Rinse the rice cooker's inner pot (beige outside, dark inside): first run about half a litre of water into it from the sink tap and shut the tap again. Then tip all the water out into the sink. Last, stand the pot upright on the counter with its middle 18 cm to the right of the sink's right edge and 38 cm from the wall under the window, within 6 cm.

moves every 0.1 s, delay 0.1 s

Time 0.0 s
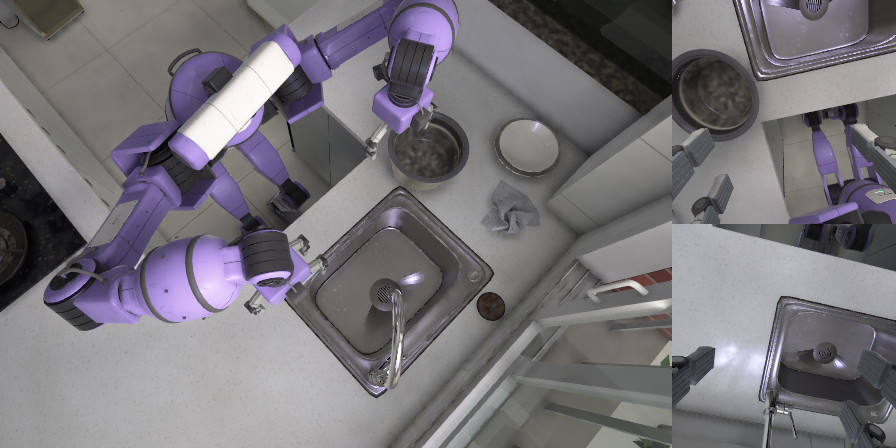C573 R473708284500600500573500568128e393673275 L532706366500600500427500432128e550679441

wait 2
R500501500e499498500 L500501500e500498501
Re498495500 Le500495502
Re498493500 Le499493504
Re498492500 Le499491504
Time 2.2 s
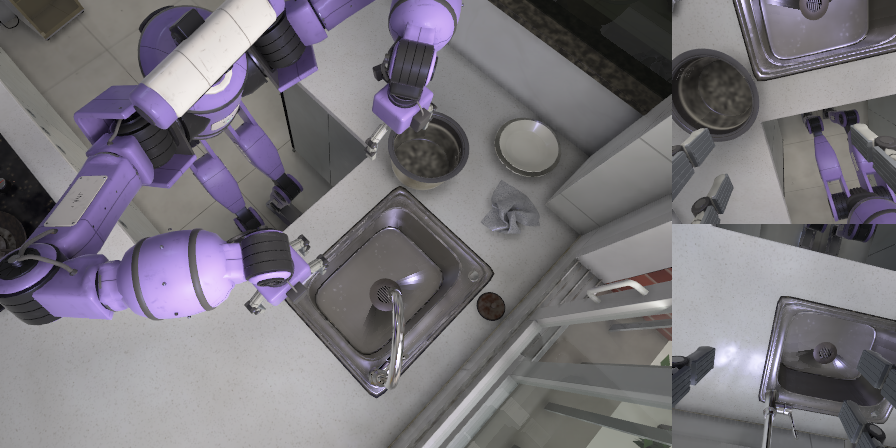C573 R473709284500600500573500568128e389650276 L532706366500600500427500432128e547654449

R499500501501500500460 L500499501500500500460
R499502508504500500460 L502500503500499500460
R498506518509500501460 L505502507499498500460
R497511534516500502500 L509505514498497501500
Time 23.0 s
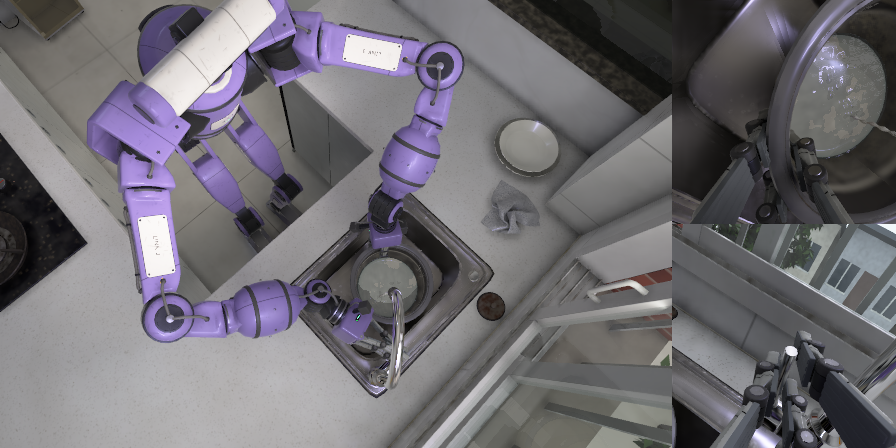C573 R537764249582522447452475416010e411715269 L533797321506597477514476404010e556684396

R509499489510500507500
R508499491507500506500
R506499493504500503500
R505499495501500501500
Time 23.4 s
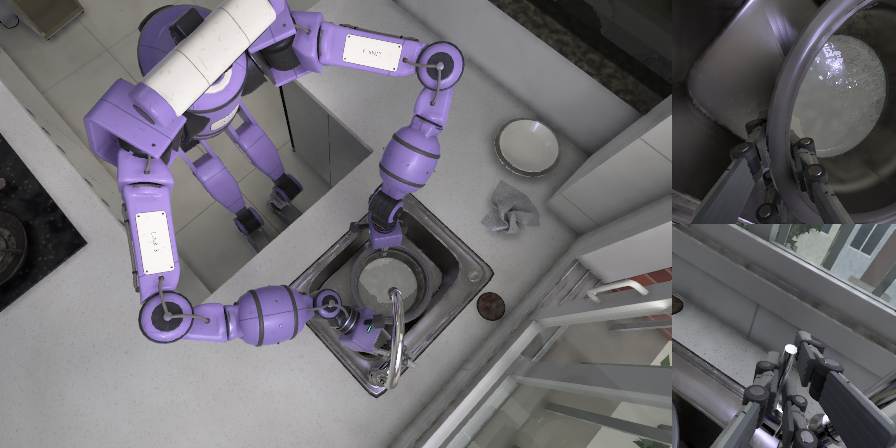C573 R540763246578540452454483413010e415704267 L533797321506597477514476404010e556684396

R504499495
hold
hold
R501501500500500500500
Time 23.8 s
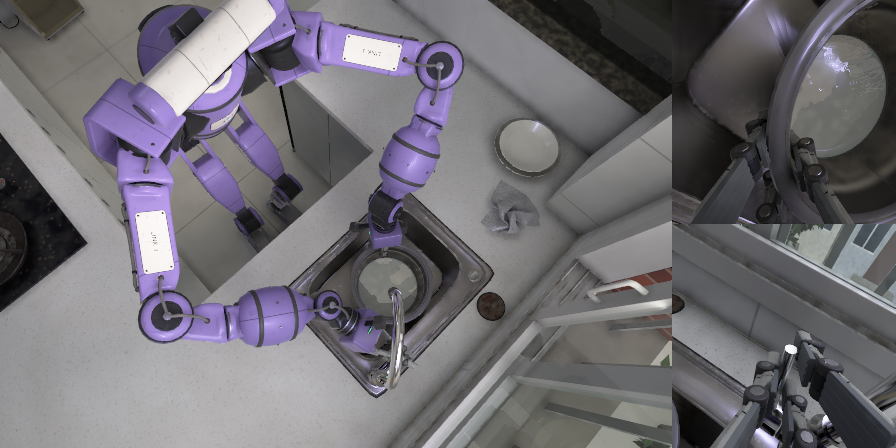C573 R540763246578540452455483412010e415703267 L533797321506597476514476404010e556684396

hold
hold
hold
R500500500
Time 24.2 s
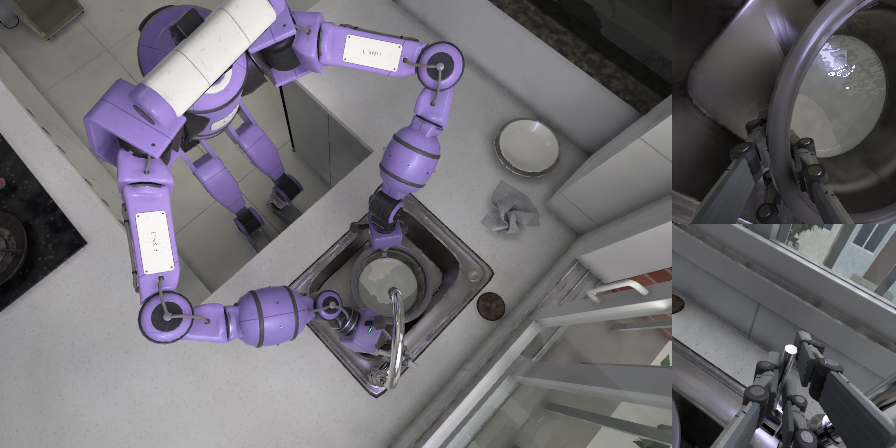C573 R540763246578540452455483412010e415703267 L534797321506597477514476404010e556684396

hold
hold
hold
R500500500500500500528
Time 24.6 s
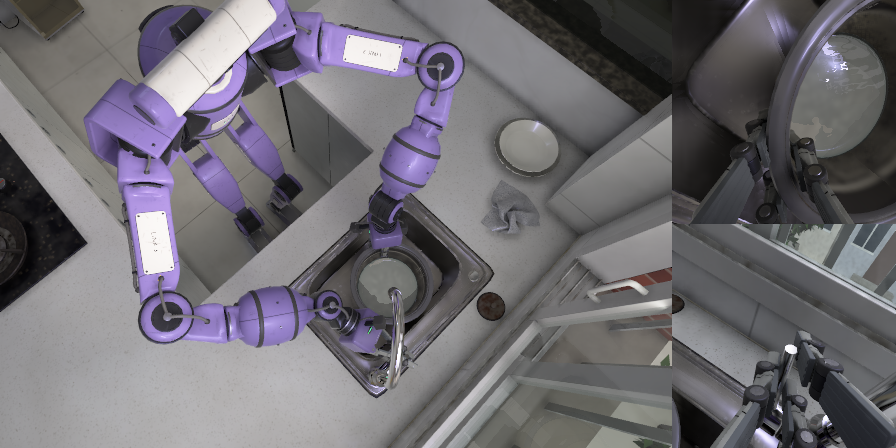C573 R540763246578540452455483412010e415703267 L534797321506597477514476404010e556684396

hold
hold
hold
hold
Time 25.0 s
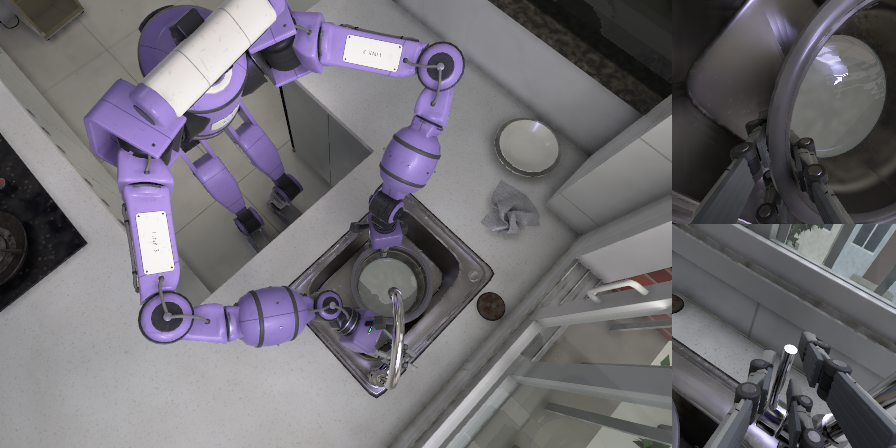C573 R540763246578540452455483412029e415703267 L534797321506597477514476404010e556684396

R499499501
R498498501
R494495502
R487491506 L500497500
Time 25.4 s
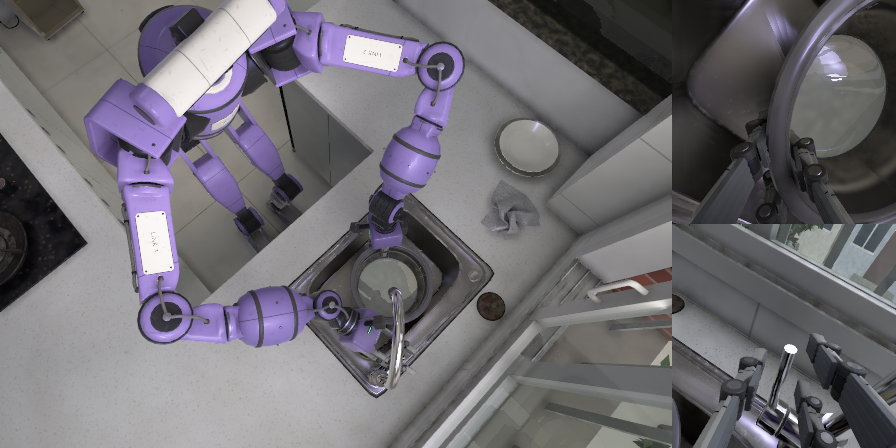C573 R539763246578540452455483412038e415703267 L534797321506597477514476404010e556684396

R472486515500501499500 L499495500498499500500
R459481523499501499500 L498492500498497502500
R452480528499500499500 L496488499498495504500
R450480528498500498500 L495485498498493505500
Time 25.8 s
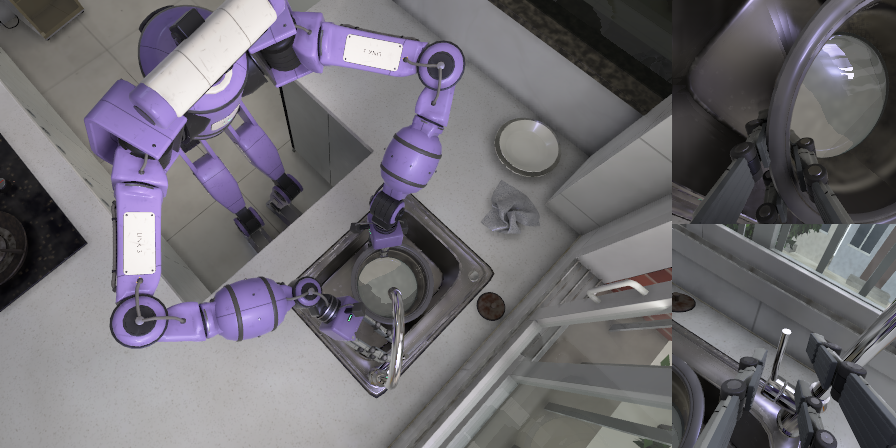C573 R525756254578539451454483413038e405699265 L533796321504597478518478404010e556684396

R447481520497500497500 L493482498498490507500
R444482510497500497500 L492478498499488509500
R442484498497500497500 L491475498500487510500
R441485489497499497500 L491475497499486511500
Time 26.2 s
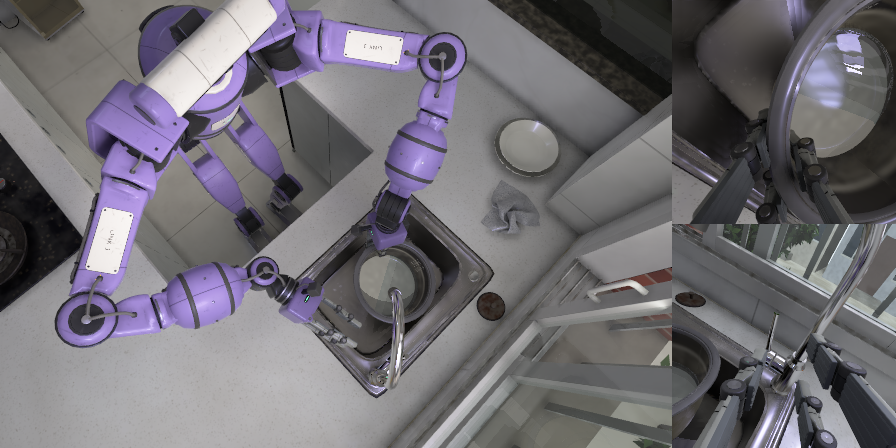C573 R502748262579534450453481414038e383693266 L529788321493598481535484408010e556681398

R442486483496499496500 L491477497499486511500
R443486481496500496500 L491477496500486511500
R443487479496500496500 L491478496500485511500e500493507
R443487477496500496500 L491479496500485511500
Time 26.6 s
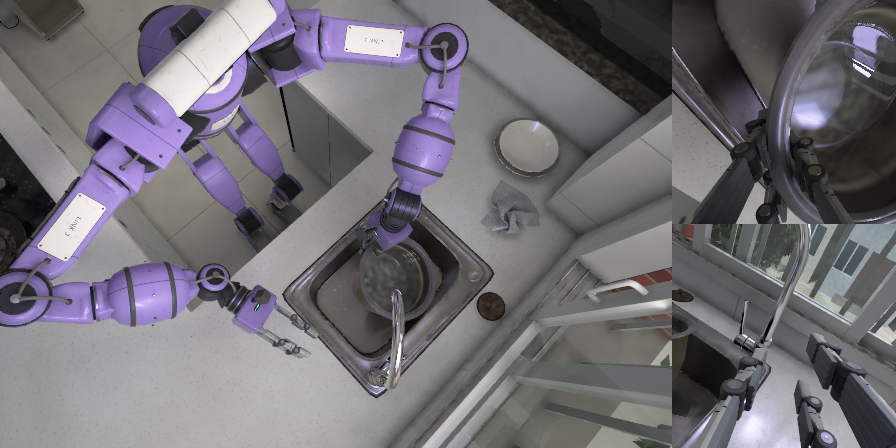C573 R476742255581527448452479415038e357683275 L525779319478596482557498418010e557680402

R443488476496500497500 L491479496500486511500
R444488476496500497500 L491480496500486511500
R445488475497500496500e474473531 L492482496500485510500
R445488474497500496500 L492483496500485510500
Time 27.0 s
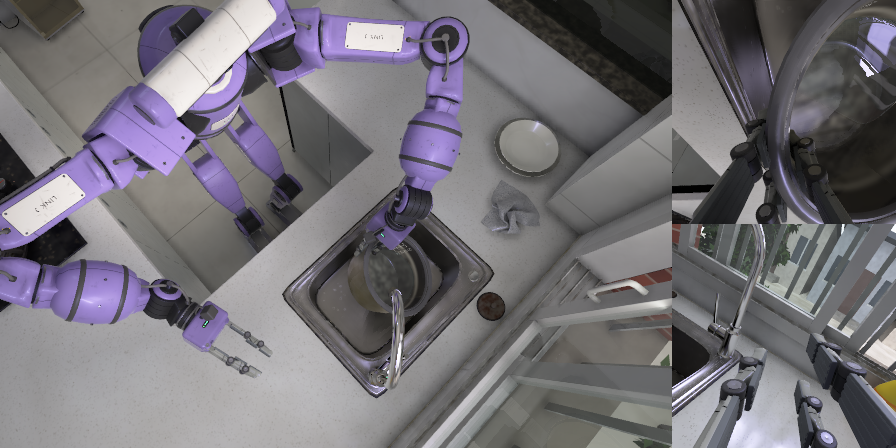C573 R451736245582520447452476416038e341669290 L520771318464591480573514433010e557679405

R445487474496500496500 L491483495500486511500
R445488474496500497500 L491483495501486511500
R445488473496500497500 L493484495501485511500
R445489473496500496500 L494485495500486511500
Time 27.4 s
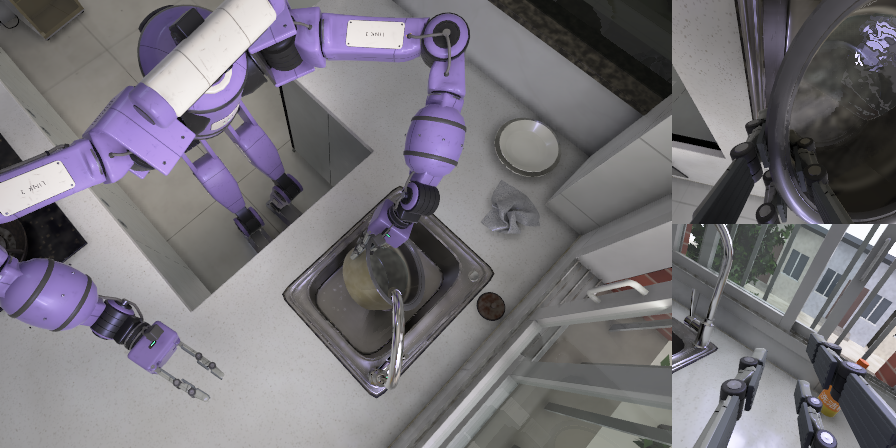C573 R427731234583512446450474417038e334660302 L516764316452584474581532451010e558680408

R446488473496500496500 L498485498499489511500
R448488473497501496500e498498504 L503483500498493511500
R453489475497501496500e498502501 L509485503497496510500
R460491480497500497500 L512486504495499509500
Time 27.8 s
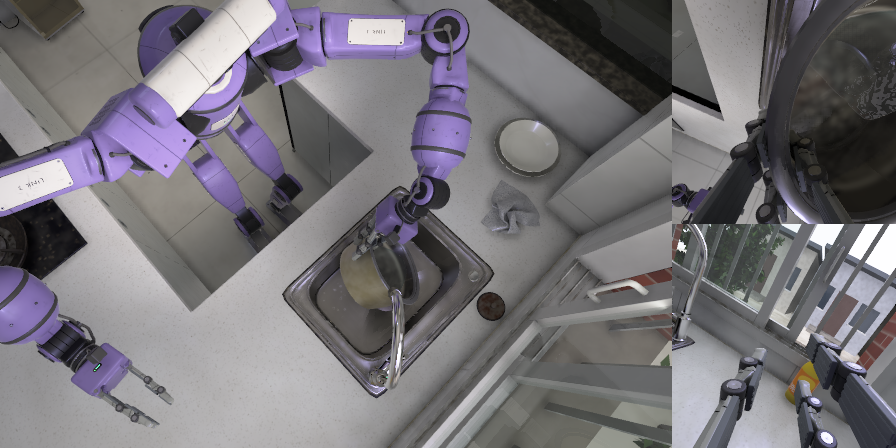C573 R403726223584505446449473419038e333656305 L516758315440573467579549463010e559683413

R472494486498500498500 L513487504495500509500
R484497491 L513488504496500509500
R494499496499501499500 L513489505496500508500
L514490505495499508500
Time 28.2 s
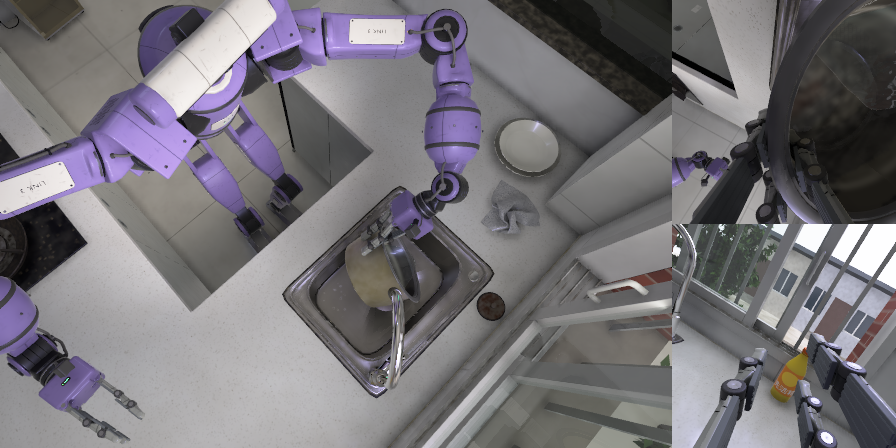C573 R392724218584502446449472419038e333657304 L522753316429560464571559461010e560688418

L514490505495499509500
L515491506496500509500
L515491506496500509500
L515492505495500509500e500508501
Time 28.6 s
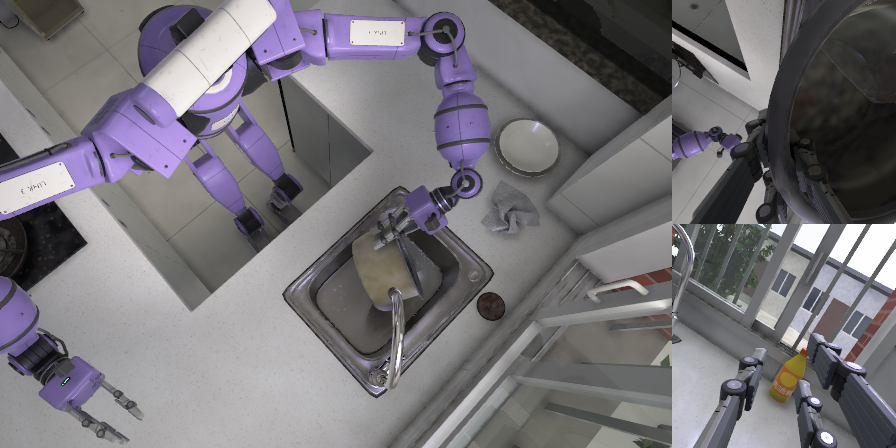C573 R392724218584501446448472419038e333658304 L528749319421547461561567458010e560693421

L515493505495500509500
L515494506496500510500
L516495506496500510500
L518495506495500510500
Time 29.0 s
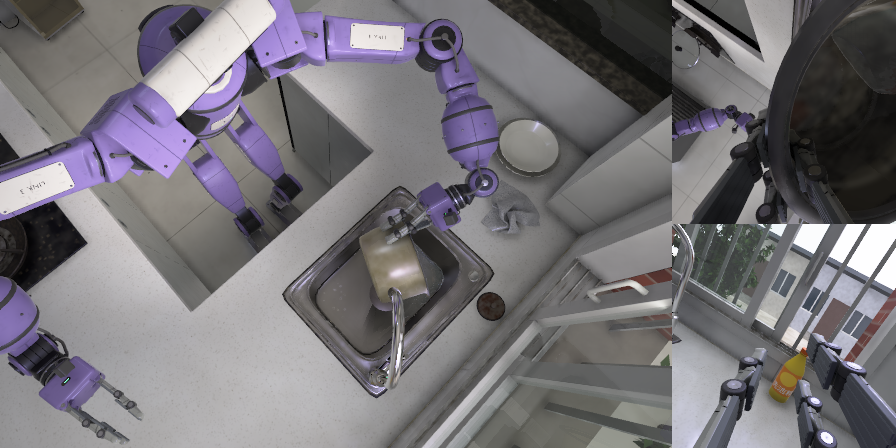C573 R392724218584501446448472419038e333657304 L535747321415532459550573454010e560697421

L519495507495499511500
L520496507495499513500
L523498508494500515500
L524499508494500515500
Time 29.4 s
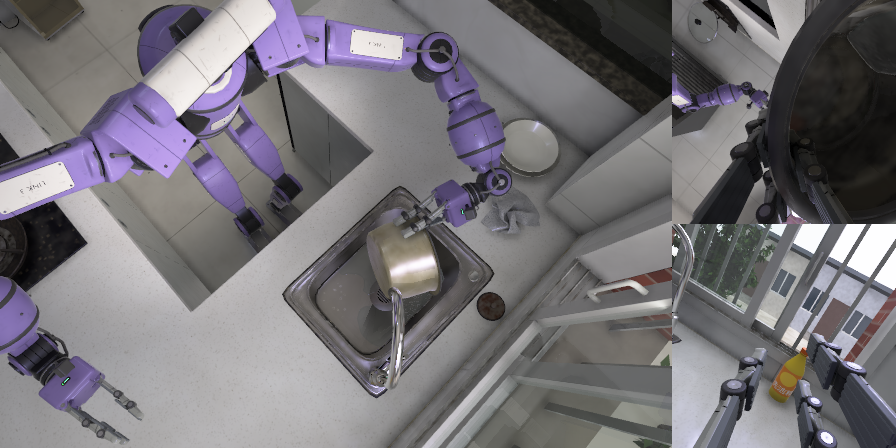C573 R392724218584501446448472419038e333657304 L544745324411513457536578449010e559705419

L523500508495500514500
L519500507495500512500
L512501505496500509500
L507501503498500505500
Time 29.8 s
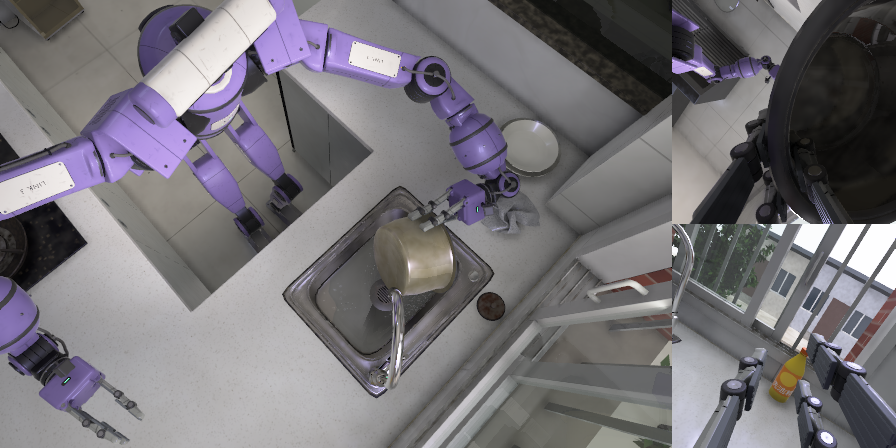C573 R392724218584501446448472419038e333657304 L554745327410492456520580444010e556716411

L503501501499500503500
L500500500
hold
hold
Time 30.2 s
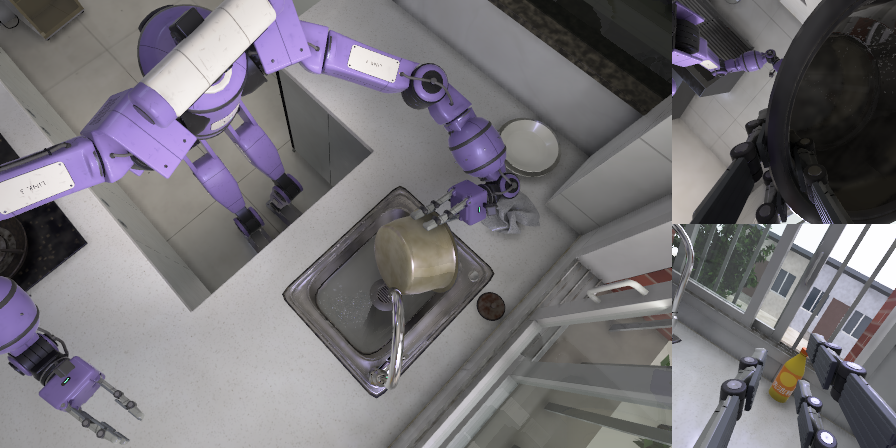C573 R392724218584501446448472419038e333657304 L555745327411489457517580443010e555719409

hold
hold
hold
hold
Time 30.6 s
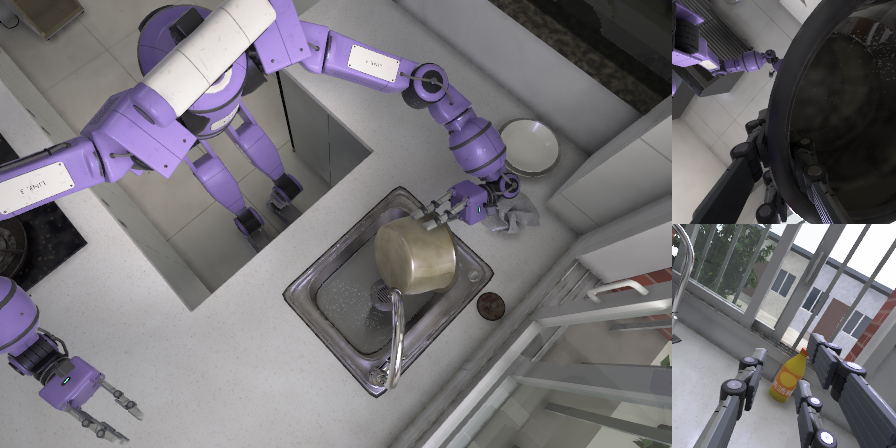C573 R392724218584501446448472419038e333657304 L555745327411489456518580443010e555719409

hold
hold
hold
hold
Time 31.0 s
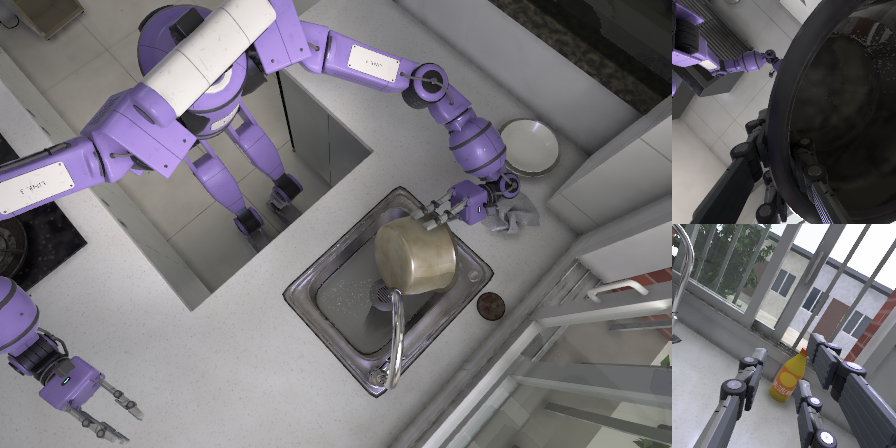C573 R392724218584501446448472419038e333657304 L555745327411489457518580443010e555719409

hold
hold
hold
hold
